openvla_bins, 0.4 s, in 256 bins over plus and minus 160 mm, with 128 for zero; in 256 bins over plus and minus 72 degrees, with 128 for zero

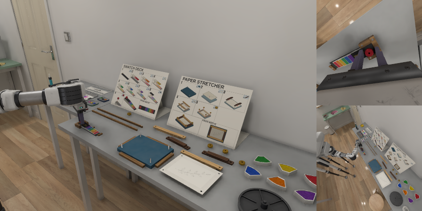R -456 90 1423, 3 91 40, -53 -33 78, 34. Base. Camera 680, -3 -91 -41

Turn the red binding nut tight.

129 128 127 126 50 93 78 128 128 128
